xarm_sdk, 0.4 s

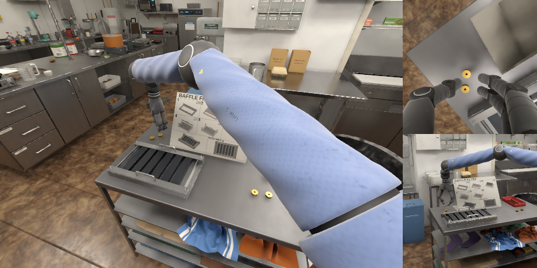R 1018 95 85, -2 0 -100, -90 -44 1, 32, tips 0 -28 176, 15 27 178, -15 27 178. Head -9 35. Camera 145 -13 634, 80 -12 -58, -15 -99 0
arm.set_servo_cartesian([1017.8, 94.9, 84.7, 179.2, 0.5, -63.9])
arm.set_gripper_position(181)
arm.move_thumb(0.0, -28.1, 176.3)
arm.move_index(15.2, 26.6, 178.0)
arm.move_middle(-15.2, 27.0, 177.9)
head.move(-8.8, 35.4)

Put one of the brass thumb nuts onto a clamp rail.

arm.set_servo_cartesian([1027.6, 98.8, 44.9, 179.9, 0.0, -60.9])
arm.move_thumb(0.0, -28.5, 176.9)
arm.move_index(15.2, 26.5, 178.0)
arm.move_middle(-15.2, 26.9, 177.9)
